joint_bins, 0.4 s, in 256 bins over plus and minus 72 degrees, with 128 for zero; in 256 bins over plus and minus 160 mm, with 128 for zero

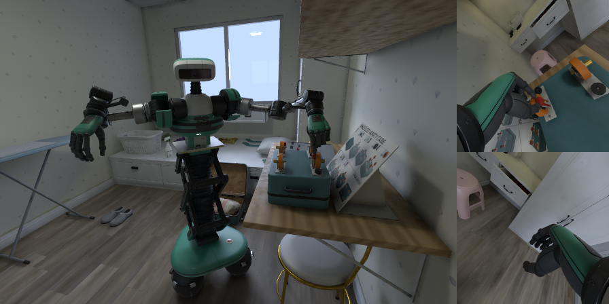R joints 132 98 -106 115 -114 87 -131, 423 -490 1116, 1 1 -100, 82 -57 0, 42, tips 15 18 125, 21 75 125, 4 76 125, -12 76 122, -28 78 109. L joints 83 42 -58 65 79 -71 -22, 661 270 1071, 6 7 -100, -80 60 0, 5, tips 15 -33 124, 15 -62 125, 6 -44 74, -10 -40 66, -22 -39 59. Torso joints 287. Base. Camera 1269 -364 1336, -87 38 -30, 42 91 -4

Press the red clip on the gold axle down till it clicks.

128 128 128 128 128 128 128 112 128 128 128 128 128 128 128 128 128 128 128 128 128 128 128 128 128 128 128 128 128 128 0 128 124 128 129 133 128 128 128 128 128 128 128 128 128 128 128 128 128 128
